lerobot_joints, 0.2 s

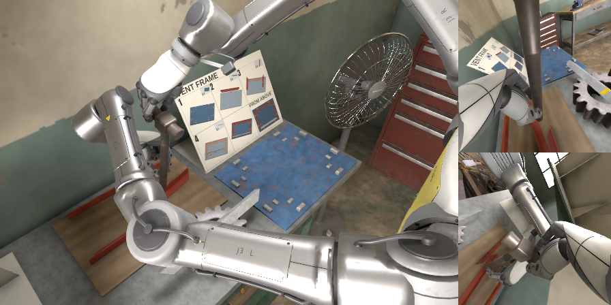R joints 141 18 -146 89 56 21 61, 685 152 382, 41 -3 -91, 6 100 0, 13, tips 15 30 134, 17 70 136, 7 48 68, -11 47 60. L joints 69 33 -40 60 103 -96 -51, 707 149 179, -26 2 -97, 6 100 0, 6, tips 16 -35 134, 17 -65 135, 7 -48 67, -11 -47 60. Torso joints 781. Base. Camera 177 543 834, 45 -58 -68, -79 -61 0
{"right_j1.pos": 141.3, "right_j2.pos": 17.7, "right_j3.pos": -146.1, "right_j4.pos": 88.8, "right_j5.pos": 55.7, "right_j6.pos": 20.9, "right_j7.pos": 61.1, "right_grip.pos": 13, "right_thumb_x.pos": 15.2, "right_thumb_y.pos": 29.8, "right_thumb_z.pos": 134.0, "right_index_x.pos": 16.7, "right_index_y.pos": 70.0, "right_index_z.pos": 135.5, "right_middle_x.pos": 6.9, "right_middle_y.pos": 48.5, "right_middle_z.pos": 67.6, "right_ring_x.pos": -10.7, "right_ring_y.pos": 47.1, "right_ring_z.pos": 60.2, "left_j1.pos": 68.7, "left_j2.pos": 33.5, "left_j3.pos": -40.5, "left_j4.pos": 59.8, "left_j5.pos": 102.5, "left_j6.pos": -95.8, "left_j7.pos": -51.2, "left_grip.pos": 5, "left_thumb_x.pos": 16.0, "left_thumb_y.pos": -34.9, "left_thumb_z.pos": 133.8, "left_index_x.pos": 17.3, "left_index_y.pos": -65.2, "left_index_z.pos": 135.1, "left_middle_x.pos": 6.8, "left_middle_y.pos": -48.3, "left_middle_z.pos": 67.3, "left_ring_x.pos": -11.1, "left_ring_y.pos": -47.0, "left_ring_z.pos": 60.2, "t1.pos": 781.1, "forward.pos": 0.0, "left.pos": 0.0, "turn_left.pos": 0.0}

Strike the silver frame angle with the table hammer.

{"right_j1.pos": 141.3, "right_j2.pos": 17.8, "right_j3.pos": -146.0, "right_j4.pos": 88.9, "right_j5.pos": 55.7, "right_j6.pos": 20.3, "right_j7.pos": 60.9, "right_grip.pos": 0, "right_thumb_x.pos": 18.1, "right_thumb_y.pos": 65.8, "right_thumb_z.pos": 120.0, "right_index_x.pos": 23.7, "right_index_y.pos": 32.0, "right_index_z.pos": 117.6, "right_middle_x.pos": 6.9, "right_middle_y.pos": 48.5, "right_middle_z.pos": 67.6, "right_ring_x.pos": -10.7, "right_ring_y.pos": 47.1, "right_ring_z.pos": 60.2, "left_j1.pos": 68.5, "left_j2.pos": 33.5, "left_j3.pos": -40.6, "left_j4.pos": 59.8, "left_j5.pos": 102.4, "left_j6.pos": -95.7, "left_j7.pos": -51.4, "left_grip.pos": 0, "left_thumb_x.pos": 18.0, "left_thumb_y.pos": -73.9, "left_thumb_z.pos": 114.8, "left_index_x.pos": 24.2, "left_index_y.pos": -26.1, "left_index_z.pos": 114.1, "left_middle_x.pos": 6.7, "left_middle_y.pos": -48.3, "left_middle_z.pos": 67.3, "left_ring_x.pos": -11.1, "left_ring_y.pos": -47.0, "left_ring_z.pos": 60.2, "t1.pos": 781.4, "forward.pos": 0.0, "left.pos": 0.0, "turn_left.pos": 0.0}
